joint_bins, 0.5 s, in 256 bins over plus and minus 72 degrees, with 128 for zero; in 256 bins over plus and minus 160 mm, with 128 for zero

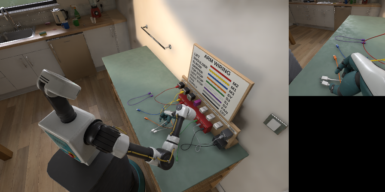R joints 22 43 95 96 -104 -21, 397 -296 105, -47 35 -81, 59 81 0, 15, tips 15 26 125, 15 68 125, 6 44 74, -10 40 66, -21 39 60. Torso joints 350. Base. Camera -187 -529 1039, 59 36 -72, 47 -88 -6

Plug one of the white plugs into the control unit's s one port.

128 128 128 128 128 128 42 128 128 128 128 128 128 128 128 128 128 128 128 128 128 128 128 124 121 130
